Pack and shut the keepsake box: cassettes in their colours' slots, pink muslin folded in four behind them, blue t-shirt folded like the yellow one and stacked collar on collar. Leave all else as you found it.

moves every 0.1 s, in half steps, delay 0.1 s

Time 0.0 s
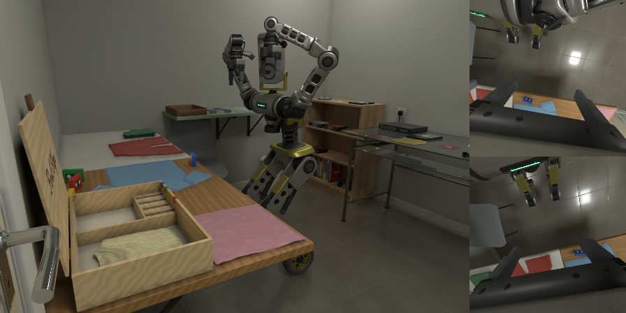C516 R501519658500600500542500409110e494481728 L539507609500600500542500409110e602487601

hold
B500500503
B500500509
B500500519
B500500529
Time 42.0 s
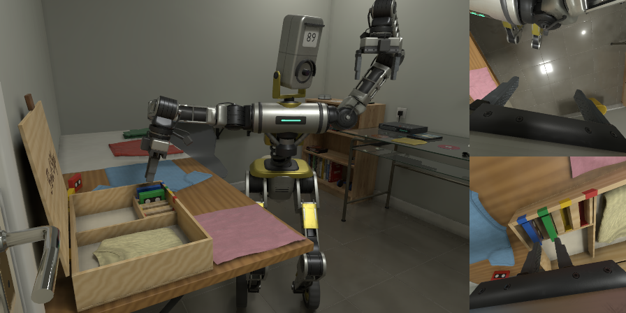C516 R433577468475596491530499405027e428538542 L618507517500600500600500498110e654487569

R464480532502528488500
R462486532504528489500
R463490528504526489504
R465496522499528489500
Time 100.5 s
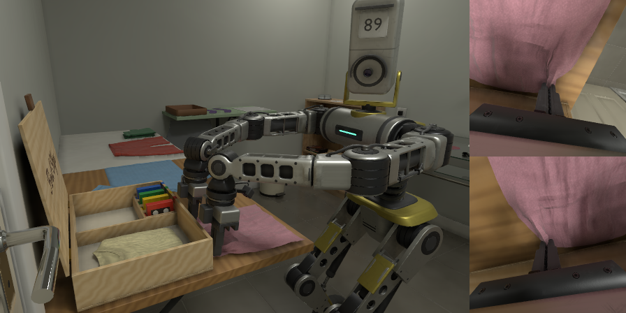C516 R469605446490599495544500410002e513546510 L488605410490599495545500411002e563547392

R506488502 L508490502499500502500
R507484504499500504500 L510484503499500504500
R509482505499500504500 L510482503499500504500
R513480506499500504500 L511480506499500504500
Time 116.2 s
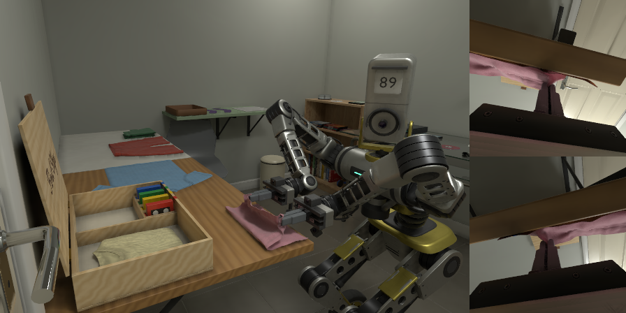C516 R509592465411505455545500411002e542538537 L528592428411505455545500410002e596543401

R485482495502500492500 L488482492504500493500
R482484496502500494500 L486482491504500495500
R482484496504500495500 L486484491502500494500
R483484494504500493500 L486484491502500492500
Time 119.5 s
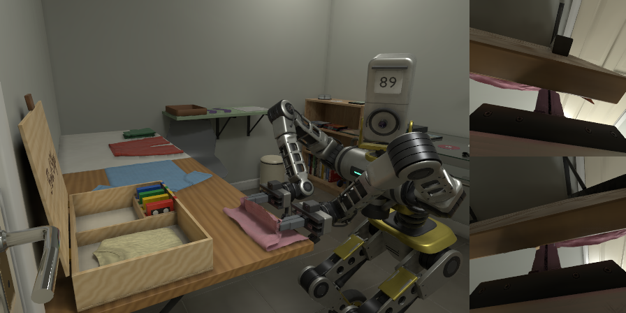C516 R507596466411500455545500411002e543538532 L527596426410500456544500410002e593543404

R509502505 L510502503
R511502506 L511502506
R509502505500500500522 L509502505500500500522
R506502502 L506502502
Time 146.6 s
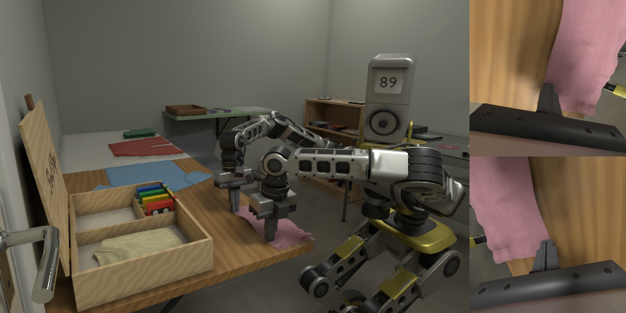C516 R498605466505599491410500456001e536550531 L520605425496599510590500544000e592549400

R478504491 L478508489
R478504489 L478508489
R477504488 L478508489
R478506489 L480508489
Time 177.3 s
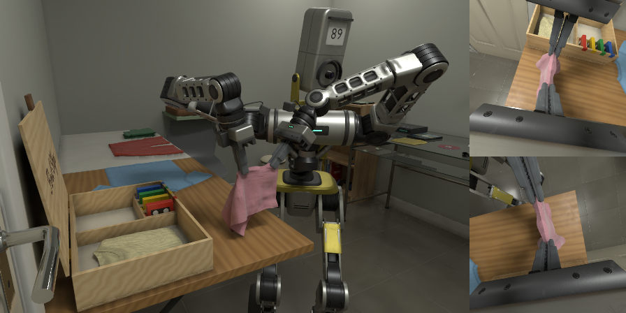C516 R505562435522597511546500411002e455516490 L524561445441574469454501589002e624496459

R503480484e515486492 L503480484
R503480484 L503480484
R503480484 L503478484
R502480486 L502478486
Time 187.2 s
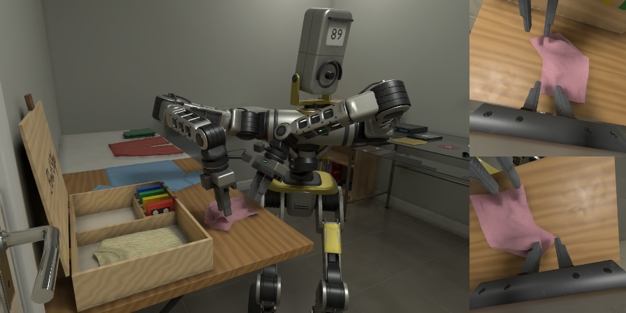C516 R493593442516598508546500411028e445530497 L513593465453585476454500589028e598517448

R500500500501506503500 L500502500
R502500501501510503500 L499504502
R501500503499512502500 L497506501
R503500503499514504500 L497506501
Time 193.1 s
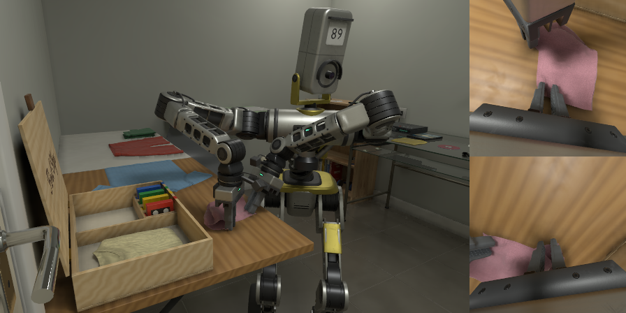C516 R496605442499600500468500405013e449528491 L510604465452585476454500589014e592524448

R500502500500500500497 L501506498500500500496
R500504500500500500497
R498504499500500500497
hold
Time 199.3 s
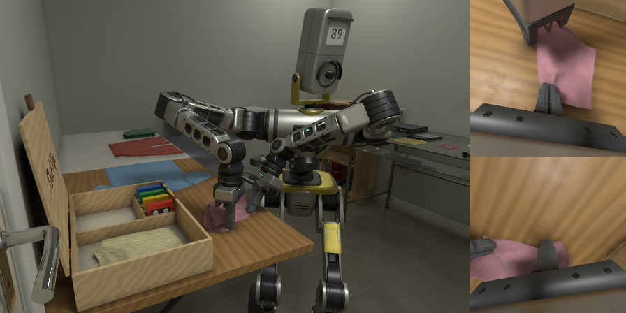C516 R496605442499600501469500405000e449528491 L510603465453585476454500589002e592523448

R498472499 L496458505
R500466500500500500520 L494452513
R496466499 L488452523
R491468495500500500508 L484456530
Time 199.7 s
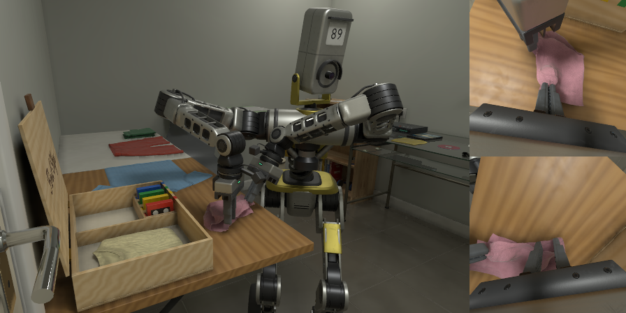C516 R496598442499600501468500405022e449526493 L509593468453585476454500589002e593518449

R489472494 L482464534
R491478495 L486474531e480480521
L492486518e489486513
hold
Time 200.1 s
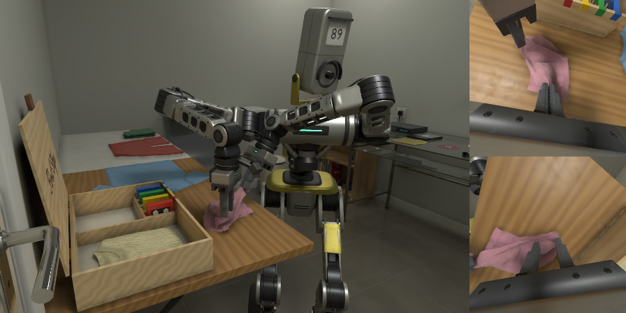C516 R494594441499600500469500405030e448525494 L506587474453585476454500589002e590514453

R500500500
hold
R500500500
R499502496 L499500496 B499500500
R498502493 L498500493 B497500500
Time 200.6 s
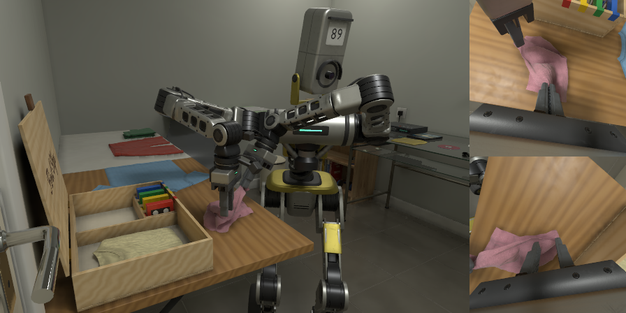C516 R494593441499600500468500405030e449525494 L506587474453585476454500589002e590515453

R499500489 L497500489 B495500500
R498498487 L499500485 B493500500
R497500482 L497500482 B491500500
R497500478 L496500480 B489500500
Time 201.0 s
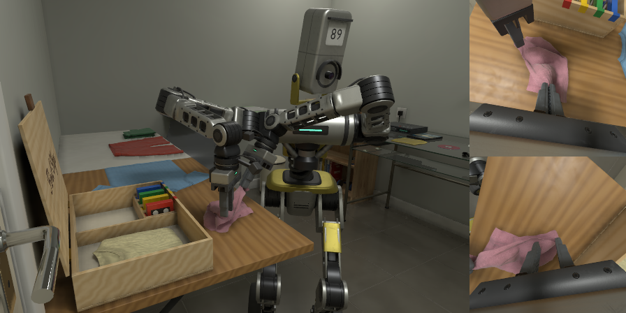C516 R494594441499600501468500405030e450525496 L506587473453585476454500589002e591515455

R497500476 L497500478 B487500500
R496500473 L496500473 B486500500
R497500472 L497500472 B486500500
R495502471e514494483 L497500470 B486500500
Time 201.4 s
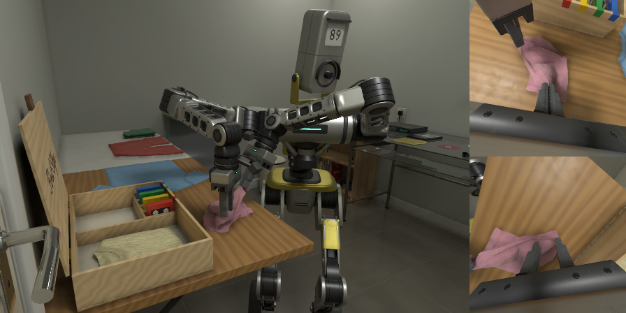C516 R494593441499600501469500405030e453525498 L506587474453585476455500589002e594517459

R495502469 L495500469 B485500500
R495498469 L495500469 B484500499
R497500472 L495500469 B484500499
R497500472 L495500471 B485500500
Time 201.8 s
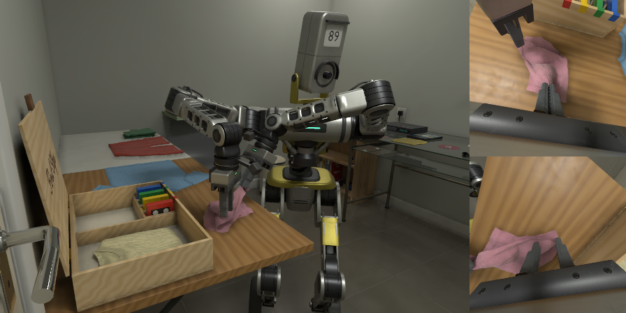C516 R494594441499600501468500405030e457525501 L506587474453585476455500589002e597519465

R497500472 L496500473 B487500500
R496500473 L497500476 B488500500
R495500475 L497500478 B488500500
R496500480 L496500480 B490500500
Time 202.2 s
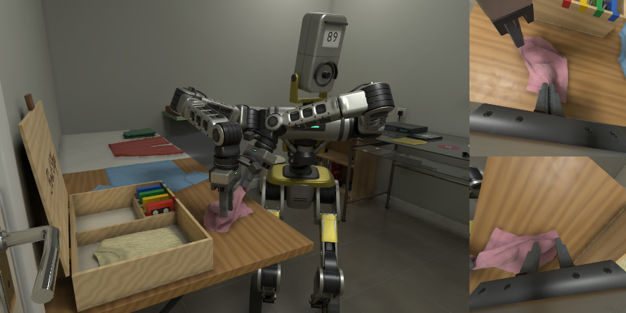C516 R494594441499600501468500405030e461525503 L506587474453585476455500589002e599520469

R499500485 L497500482 B492500500
R498502487 L498502487 B494500500
R499500491 L499500491 B495500500
hold
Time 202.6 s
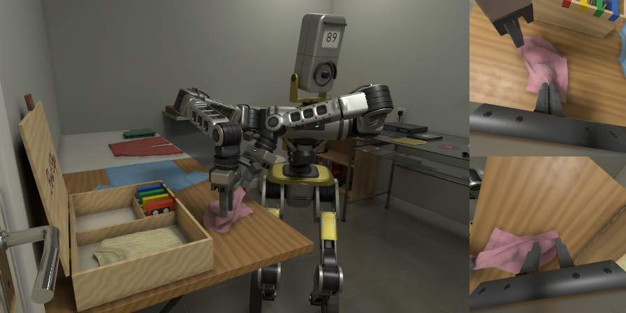C516 R494594441499600501468500405030e462526504 L506587474453585476455500589002e599521471

hold
hold
hold
hold
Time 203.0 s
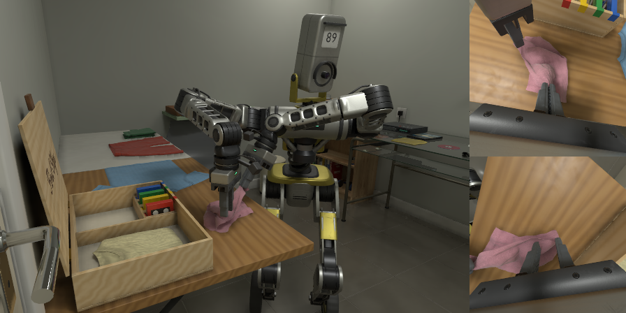C516 R494594441499600500468500405030e462526504 L506587474453585476455500589002e599521471

R502498501500498500500 L499498502
R504496501501494498500 L497498503499500502500
R505496504499490497500 L496496507
R507496504499488496500 L494494511499500502500
R508494507499484496500 L494492513499500504500
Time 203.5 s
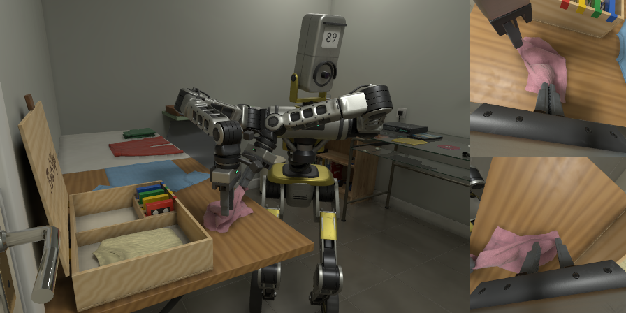C516 R495593441500600500474500404030e462526505 L505587475452584476454500589002e599521472

R510494509499482496500 L491492514497500503500
R513494511500480494500 L491492516497500503500
R513494513500480494500 L490494518499500504500
R512496514499480496500 L491494516499500504500
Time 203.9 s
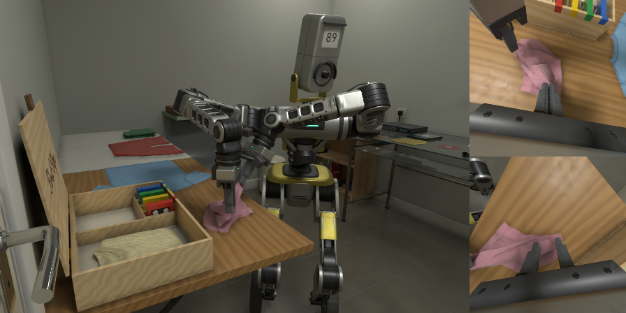C516 R498591444505600500490501401030e460527506 L503585478449582474454500589002e597519473

R513498517499480496500 L489494515498500506500
R513498517500480494500 L489494515498500506500
R513500517500478494497 L491494516497500503500
R515500520500478494500 L491496516497500503500
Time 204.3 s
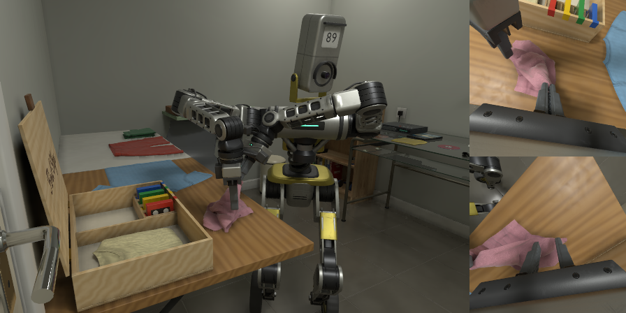C516 R501591448509600501506500400027e458527508 L501583482447580472454500589002e595519475

R516500522500480494500 L489496513499500504500
R517502525502480494500 L489496515499500504500
R518506529502480494500 L489498515498500506500
R519508533502480494500 L489500515
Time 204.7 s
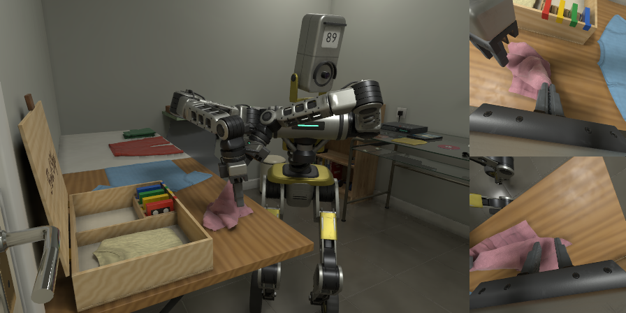C516 R504591452513599503520500402027e456529510 L498583485444578471454500589002e593518476

R518510535502480494500 L491500516499500504500
R516512535502478494500e492502510 L489498515
R513512536502478494500 L489500515
R508514534502480494500 L489502513
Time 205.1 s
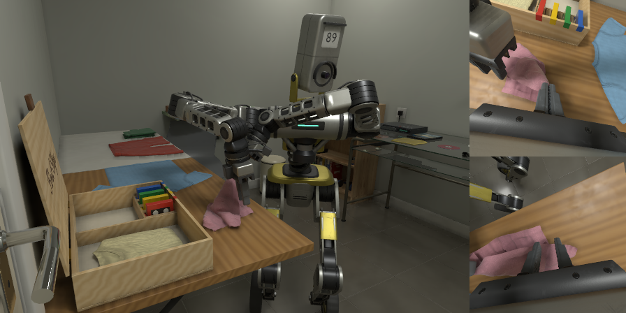C516 R508594460516599506536500407027e454530513 L496583488442576471454500589002e590518477

R505516531502482494500 L489502513
R502520526501490496500 L492502512
R499522521501496498500 L492502510
R497520516 L494502506
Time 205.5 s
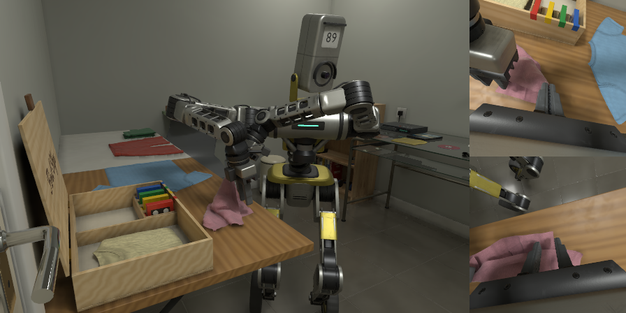C516 R509597467519598509545500411027e452533516 L494583491443576471454500589002e588519479

R496516511 L496502505
R498510506
hold
hold
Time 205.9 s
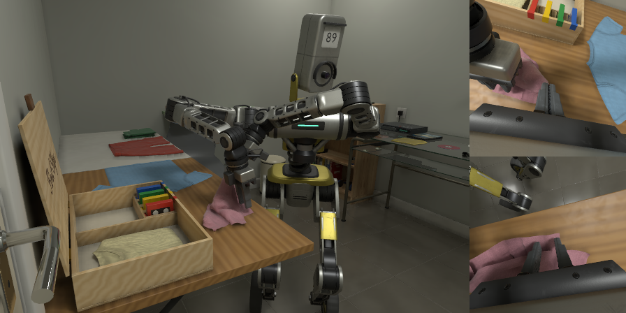C516 R508600469519598509546500411027e451534517 L493583492443576471454500589002e587519479

hold
R501498498500502500500
R501496496499504502500
R500494494499506502500
R501492492499508502500
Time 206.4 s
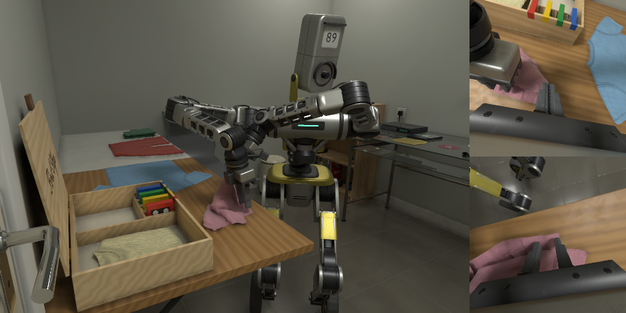C516 R508600468518598509544500410027e451533516 L493583492443576471454500589002e587519479

R501492490499510502500
R501492490501510503500
R501490490501512503500
R502490488499514504503
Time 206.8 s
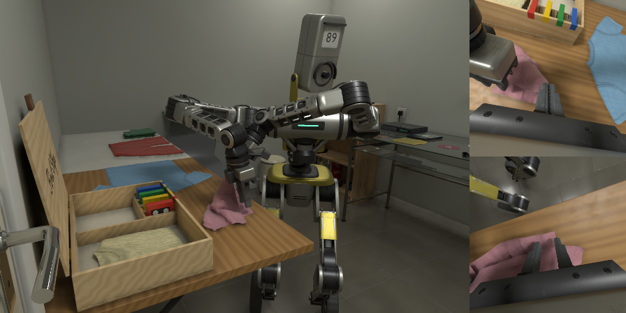C516 R508598466517598508537501407027e452532515 L493583492443576471454500589002e587519479

R502490488499514504500
R502490486499516504500
R502490486498518506500
R500492487498520506500e508484494
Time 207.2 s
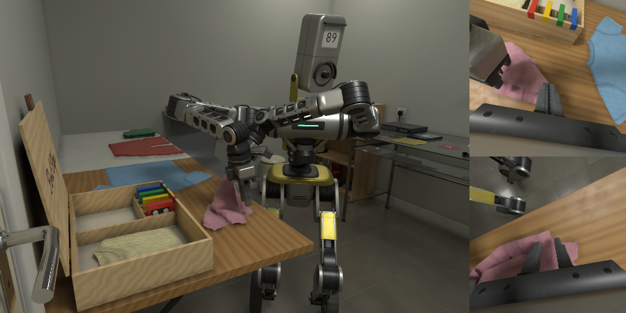C516 R509595463514599504524501403030e454530514 L493583492443576471454500589002e587519479

R499496489499522504500
R501498490499522502500
R499498489501520503500
R499498489501520503500
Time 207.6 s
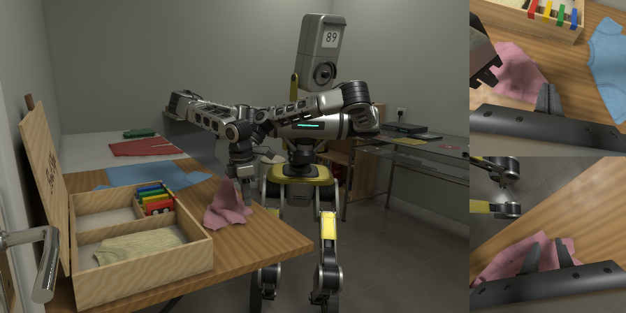C516 R509595461513599502509501400030e455528512 L493583492443576471454500589002e587519479

R501498492499522502500
R501498492499522502503
R499500491501522503500
R499500491501522503500
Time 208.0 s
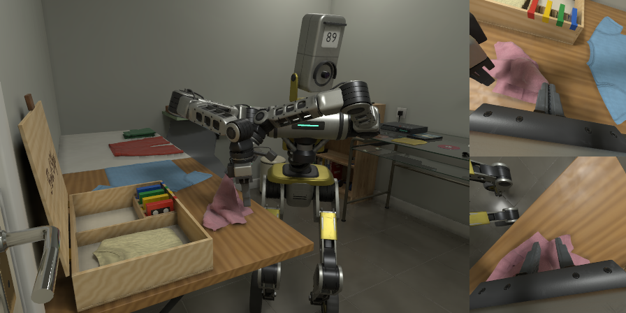C516 R509594459511599500493501400033e456527511 L493583492443576471454500589002e587519479

R499498491499520502500
R499498491499520502500
R500500494501522503500
R500500494501522503500
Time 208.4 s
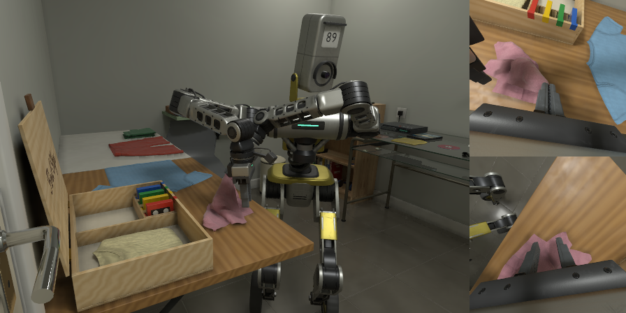C516 R509594457509600499476501403033e457527510 L493583492443576471454500589002e587519479

R498498493499520502500e507488498
R498498493499520502500
R498498493501522503500
R497500495501522503503
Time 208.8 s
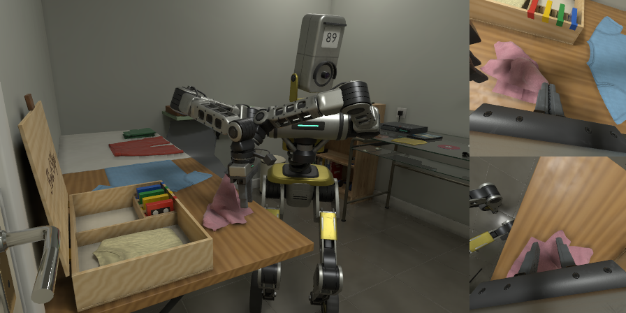C516 R508594455507600498458501409033e458525510 L493583492443576471454500589002e587519479

R497500495499522502500
R497500495499520502500
R497500495501520503500
R497500495501522503500
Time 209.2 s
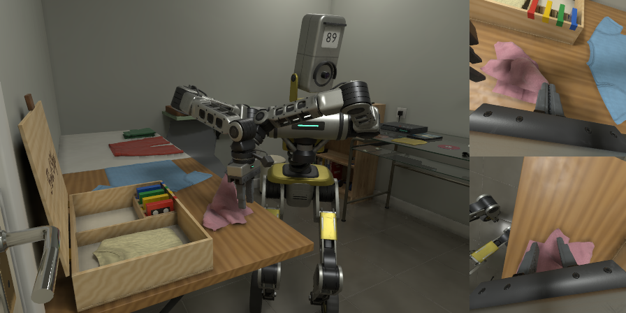C516 R508594454505600497444501417036e459524509 L493583492443576471454500589002e587519479

R497500497501522503500
R497500497501522503500
R499500497499522502500
R499500497500520500500
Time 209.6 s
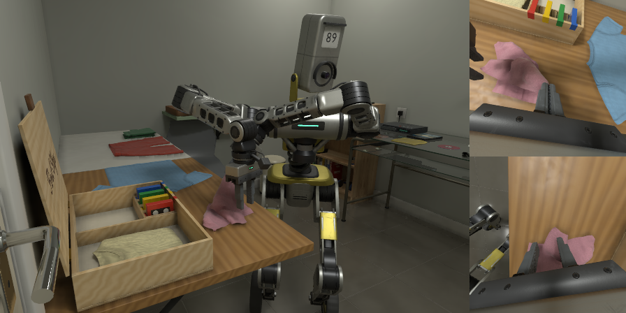C516 R507594453503600497431500428036e460523508 L493583492443576471454500589002e587519479

R497502497502520501500
R497504497502522501500
R499502497502522501500
R497502497501522503503
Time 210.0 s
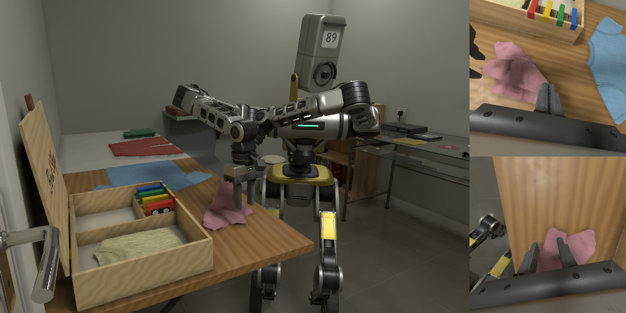C516 R507594453503600498421501439036e461523508 L493583492443576471454500589002e587519479

R497502497501522503500
R497502497502520501500e505492497
R496504499502520501500
R498504499502520501500
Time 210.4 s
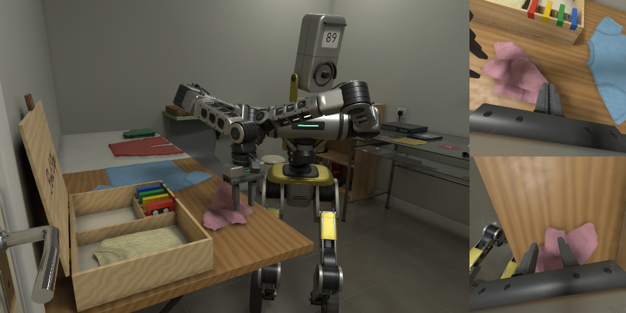C516 R506595452501600499412500452039e462522507 L493583492443576471454500589002e587519479

R498504499500520500500
R498502499500518500500
R498502499502516501500
R499502497502514501500
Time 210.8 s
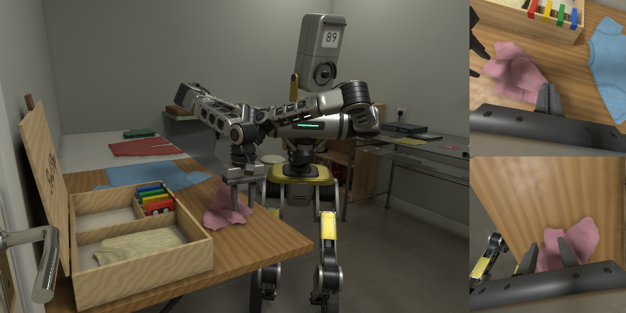C516 R505595452501600500406500467039e462522507 L493583492443576471454500589002e587519479

R498504499501512503500
R498504499499512502500
R498502499500510500500
R498500499500508500500
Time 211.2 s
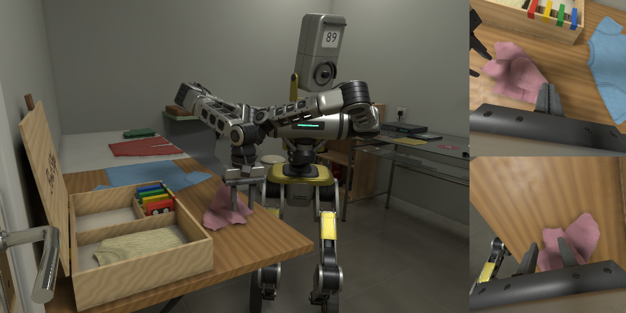C516 R505596452500600500403500475039e462522506 L493583492443576471454500589002e587519479

R498502499500506500500
R500502500500506500500
hold
R500500500
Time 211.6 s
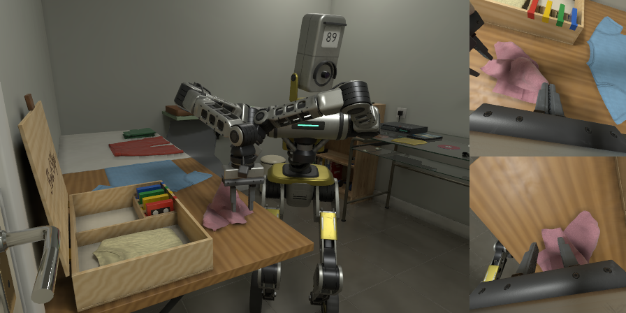C516 R505596452500600500402500480039e462522506 L493583492443576471454500589002e587519479

hold
hold
R500500500500496500500
R500500500500494500500
R500500500500492500500
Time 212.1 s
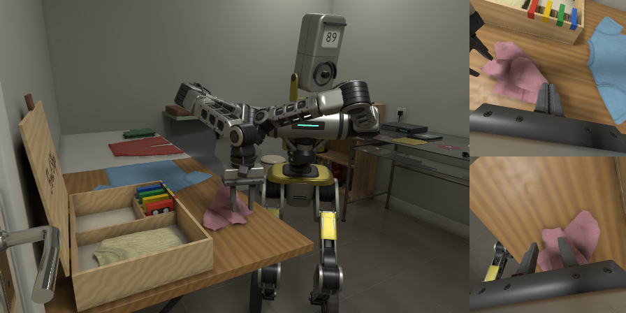C516 R505596451500600500402500478039e462522506 L493583492443576471454500589002e587519479

R500500500500490500500
R500500500502486501500
R498500499502482501500
R500500500500482500500
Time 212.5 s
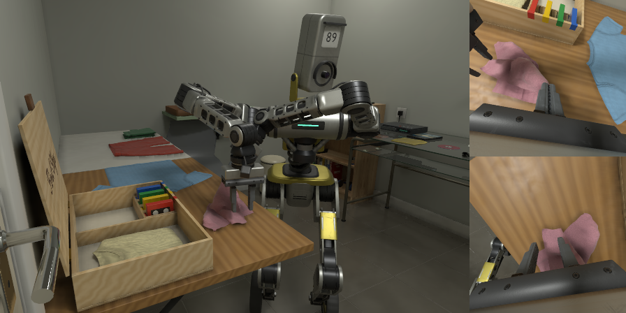C516 R505596451499600501405500469039e462522506 L493583492443576471454500589002e587519479

R500500500500482500500
R500500500501480498500
R498500499501480498500
R497500501500480500500
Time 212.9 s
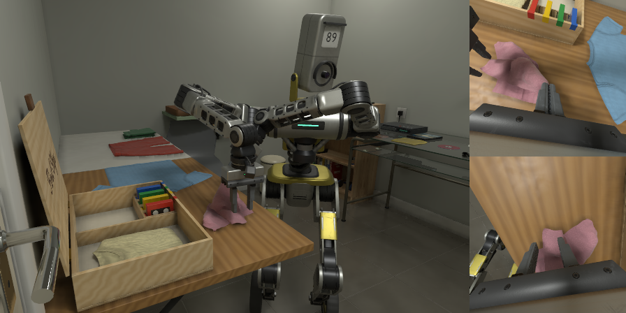C516 R505596451500600501411501454039e462523506 L493583492443576471454500589002e587519479

R500500500500480500500
R500500500500480500500e502496501
R500500500500480500500
R499500502500480500500
